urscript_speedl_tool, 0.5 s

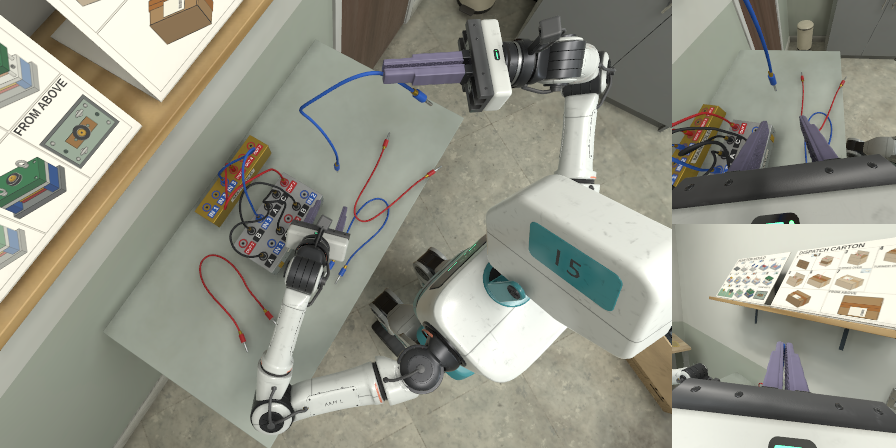R 82 481 348, -100 0 -7, -7 0 100, 4. L -16 860 235, 18 71 68, 97 0 -25, 56. Base. Camera 1085, 0 97 22, 100 0 0

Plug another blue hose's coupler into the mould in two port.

speedl(in_tool([0.000, -0.006, -0.016, 0.00, 0.00, 0.00]), a=5) # right
rq_move(255) # right
speedl(in_tool([0.016, -0.004, 0.010, -0.01, 0.01, -0.01]), a=5) # left
rq_move(147) # left
set_base([0.000, 0.000, 0.000])
